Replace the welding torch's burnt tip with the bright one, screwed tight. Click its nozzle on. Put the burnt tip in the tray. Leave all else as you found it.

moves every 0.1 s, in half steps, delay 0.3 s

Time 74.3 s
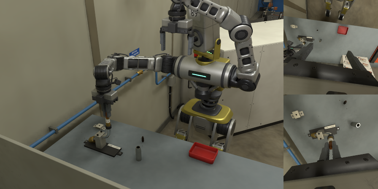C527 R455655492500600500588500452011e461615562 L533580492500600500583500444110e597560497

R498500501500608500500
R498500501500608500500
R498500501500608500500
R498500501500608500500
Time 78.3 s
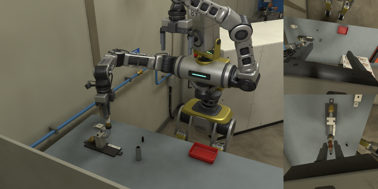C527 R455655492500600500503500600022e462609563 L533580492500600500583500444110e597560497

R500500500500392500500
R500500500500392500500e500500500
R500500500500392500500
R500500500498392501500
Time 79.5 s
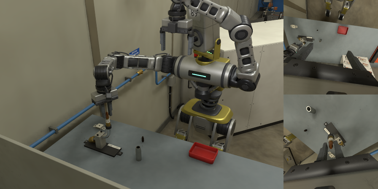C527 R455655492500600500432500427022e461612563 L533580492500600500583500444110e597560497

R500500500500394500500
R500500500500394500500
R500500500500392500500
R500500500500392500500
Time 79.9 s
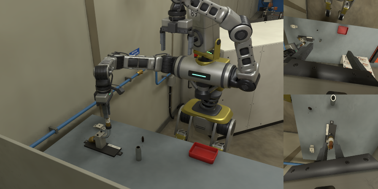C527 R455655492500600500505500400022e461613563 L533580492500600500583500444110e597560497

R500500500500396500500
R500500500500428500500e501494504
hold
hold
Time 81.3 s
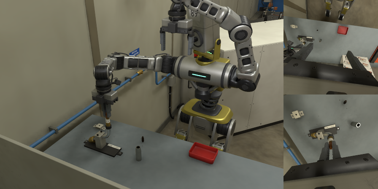C527 R455655492500600500588500452011e461613563 L533580492500600500583500444110e596560497

R498500501500606500500
R498500501500608500500
R498500501500608500500
R498500501500608500500
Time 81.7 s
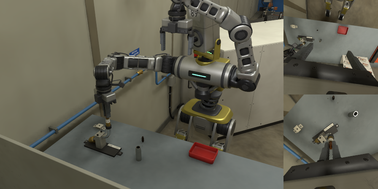C527 R455655492500600500547500412011e461613563 L533580492500600500583500444110e596560497

R498500501500608500500
R498500501500608500500e501490504
R500500503500608500500
R500500503500608500500
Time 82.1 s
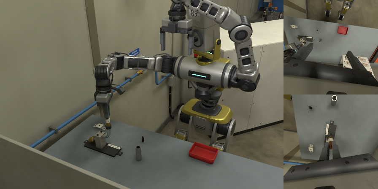C527 R455655492500600500469500405011e461613563 L533580492500600500583500444110e596560497

R500500503500608500500
R500500503500606500500
R500500503500606500500
R500500503500608500500
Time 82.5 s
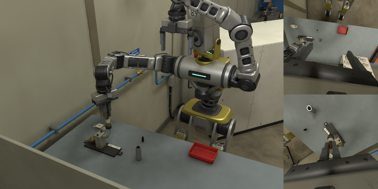C527 R455655492500600500410500456011e461612563 L533580492500600500583500444110e597560497

R500500503500608500500e501492504
R501500504500608500500
R501500504500608500500
R503500503500608500500
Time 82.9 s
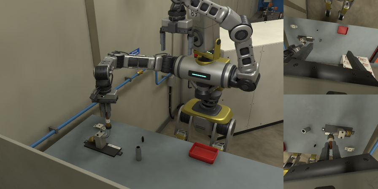C527 R455655492500600500406500534011e461611563 L533580492500600500583500444110e597560497

R503500503500608500500
R503500503500606500500e502488506
R503500503500606500500
R501500502500608500500
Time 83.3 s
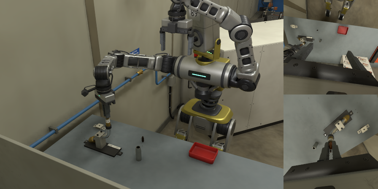C527 R455655492500600500460500592011e462610563 L533580492500600500583500444110e597560497

R501500502500608500500
R501500502500608500500
R501500502500604500500
R501500502500570500500
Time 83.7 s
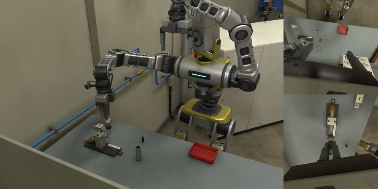C527 R455655492500600500538500592011e462608563 L533580492500600500583500444110e597560497

R501500502500528500500
R501500502500506500500
hold
R501500502500500500511
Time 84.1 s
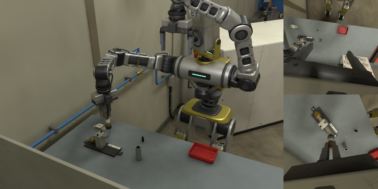C527 R455655492500600500585500553011e462608563 L533580492500600500583500444110e597560497

hold
hold
hold
R499500498500496500500
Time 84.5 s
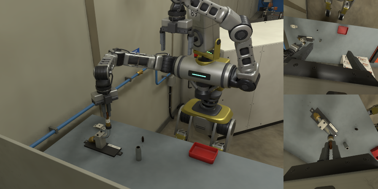C527 R455655492500600500585500552022e462608564 L533580492500600500583500444110e597560497

R499500498500462500500
R502500499500420500500
R500500500500398500500
R500500500500394500500
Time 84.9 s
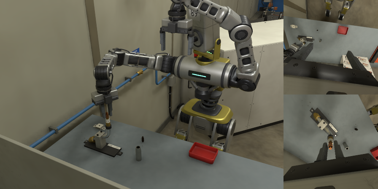C527 R455655492500600500583500556022e462608563 L533580492500600500583500444110e597560497

R500500500500394500500e500500500
R500500500500392500500
R500500500500392500500
R500502500500392500500
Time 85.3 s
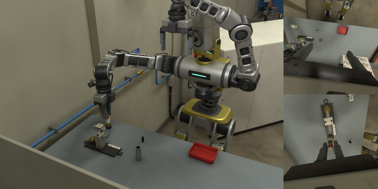C527 R455655492500600500523500597022e462609563 L533580492500600500583500444110e597560497

R500500500500392500500
R500500500500394500500
R500500500500394500500
R500500500500392500500e500500503
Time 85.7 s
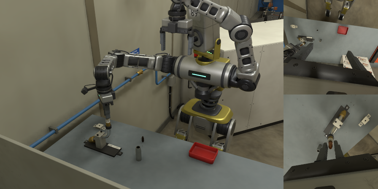C527 R455655492500600500445500584022e461610563 L533580492500600500583500444110e597560497

R500500500500392500500
R500500500500392500500
R500500500500392500500
R500500500499392498500
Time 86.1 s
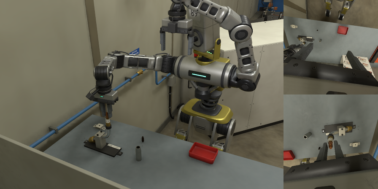C527 R455655492500600500402500519022e461611563 L533580492500600500583500444110e597560497

R500500500500394500500
R498500501500394500500
R500500500500392500500e501496502
R500500500500392500500
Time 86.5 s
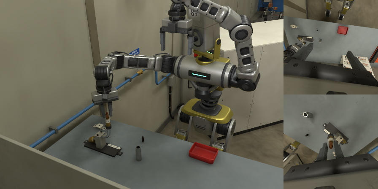C527 R455655492500600500419500442022e461613563 L533580492500600500583500444110e597560497

R500498500500392500500
R500500500500392500500
R500502500500392500500
R500500500500394500500
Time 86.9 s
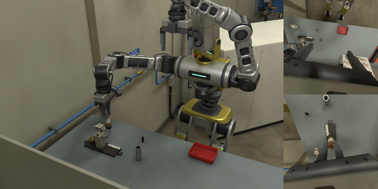C527 R455655492500600500485500401022e461613563 L533580492500600500583500444110e597560497

R500500500500394500500
R500500500500396500500
R500500500500428500500
R500500500500470500500
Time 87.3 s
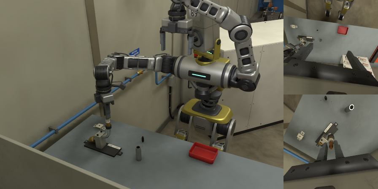C527 R455655492500600500561500421022e461614563 L533580492500600500583500444110e597560497

hold
hold
R500500500500502500478
hold
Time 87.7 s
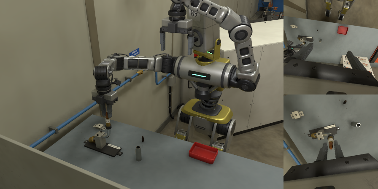C527 R455655492500600500588500453022e461615563 L533580492500600500583500444110e597560497

hold
hold
R500500500500502500500
R500500500500536500500
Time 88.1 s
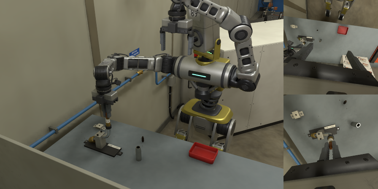C527 R455655492500600500588500452011e461615563 L533580492500600500583500444110e597560497

R500500500500578500500e501488502
R500500500500602500500
R498500501500606500500
R498500501500608500500
R498500501500608500500
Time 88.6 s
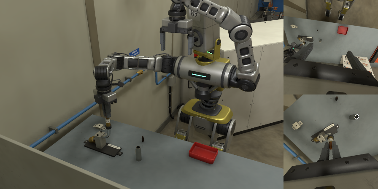C527 R455655492500600500556500417011e461613563 L533580492500600500583500444110e597560497

R498500501500608500500
R498500501500608500500
R498500501500608500500
R497500503500606500500
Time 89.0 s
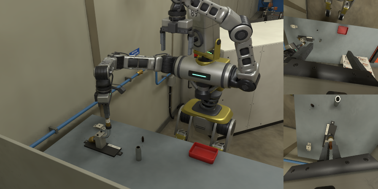C527 R455655492500600500479500402011e461613563 L533580492500600500583500444110e597560497

R498500504500584500500
R498500504500556500500e500494503
R498500504500540500500
R498500504500536500500
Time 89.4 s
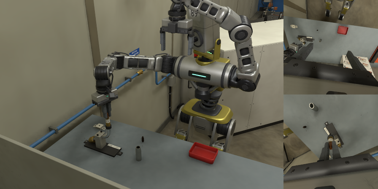C527 R455655492500600500419500442011e461613563 L533580492500600500583500444110e597560497

R498500504500534500500
R498500504500534500500
R500500503500536500500
R501500504500536500500
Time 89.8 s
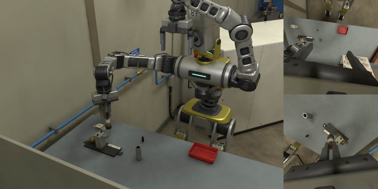C527 R455655492500600500406500467011e461612563 L533580492500600500583500444110e597560497

R501500504500536500500
R501500504500534500500
R501500504502534499500
R501500504500538500500
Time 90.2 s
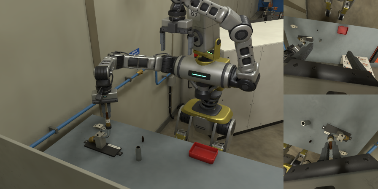C527 R455655492499600500400499494011e461612563 L533580492500600500583500444110e597560497

R501500504500560500500e501492504
R501500504500584497500
R501500504502578499500
R501500504502554499500
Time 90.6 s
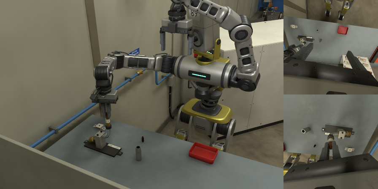C527 R455655492499600500404500527011e461611563 L533580492500600500583500444110e597560497

R501500504500540500500
R501500504500536500500
R503500503502536499500
R503500503502538499500
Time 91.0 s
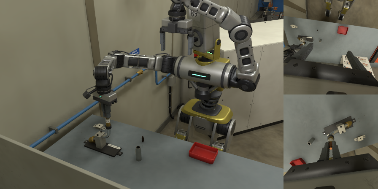C527 R455655492500600500426500567011e461611563 L533580492500600500583500444110e597560497

R503500503502558499500
R503500503502586499500
R503500503502602499500e503488503
R503500503499606498500
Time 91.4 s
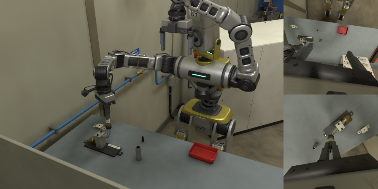C527 R455655492500600500453500588011e461610563 L533580492500600500583500444110e597560497

R503500503499584498500
R504500502500554497500
R503500500500538497500
R503500500500536497500
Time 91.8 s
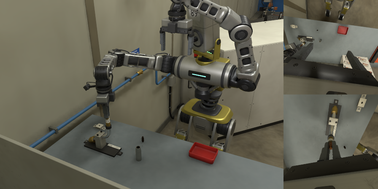C527 R455655492499600500522500597011e462609564 L533580492500600500583500444110e597560497

R503500500500536500500
R503500500500534500500
R503500500499534498500
R503500500499536498500
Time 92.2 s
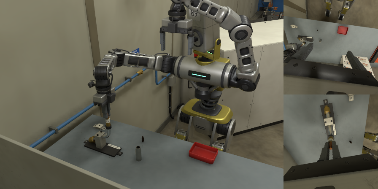C527 R455655492499600500549500587011e462608563 L533580492500600500583500444110e597560497

R503500500500536500500
R503500500500534500500
R503500500499534498500
R503500500499534498500
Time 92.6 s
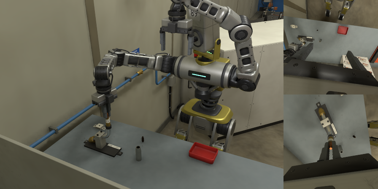C527 R455656492499600500571500571011e462608564 L533580492500600500583500444110e597560497

R503500500500522500500
R503500500499508498500
hold
hold
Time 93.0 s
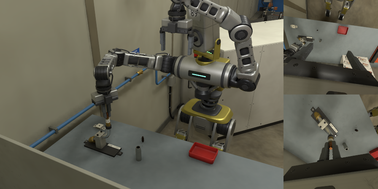C527 R455656492499600500585500553011e462608564 L533580492500600500583500444110e597560497

R502500499500498500511
hold
hold
hold
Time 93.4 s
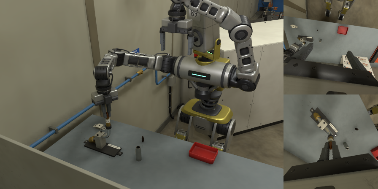C527 R455656492500600500585500552021e462608564 L533580492500600500583500444110e597560497

R500500500500484500500
R500500500500442500500
R500500500500408500500
R498500501500394500500
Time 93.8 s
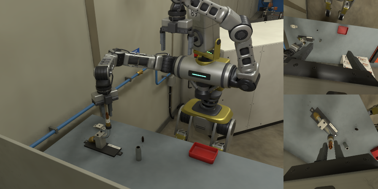C527 R455655492500600500582500557022e462608563 L533580492500600500583500444110e597560497

R500500500500392500500e500500500
R500500500500392500500
R500500500500394500500
R500502500500394500500
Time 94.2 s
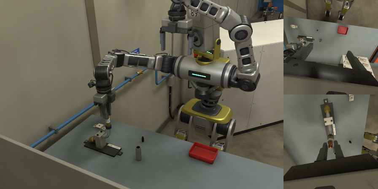C527 R455656492500600500523500597022e462609563 L533580492500600500583500444110e597560497

R500500500500392500500
R500498500500392500500
R500500500500392500500
R500500500498392501500
